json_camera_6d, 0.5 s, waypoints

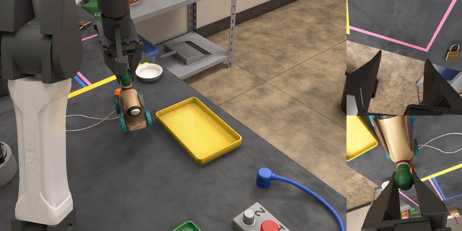R -103 -82 814, -3 61 79, -96 21 -19, 26. L -230 -322 1084, 8 76 64, -67 -44 60, 75. Camera 578, -4 -77 -64
{"right": {"position": [-0.103, -0.082, 0.814], "rotation": [0.285, 0.765, -0.577, -0.958, 0.210, -0.195], "gripper": 0.026}, "left": {"position": [-0.230, -0.322, 1.084], "rotation": [-0.740, 0.475, -0.477, -0.668, -0.435, 0.603], "gripper": 0.075}}

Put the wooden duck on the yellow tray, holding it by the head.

{"right": {"position": [0.006, -0.065, 0.789], "rotation": [0.452, 0.720, -0.526, -0.890, 0.323, -0.323], "gripper": 0.016}, "left": {"position": [-0.230, -0.322, 1.084], "rotation": [-0.740, 0.473, -0.478, -0.668, -0.436, 0.603], "gripper": 0.075}}
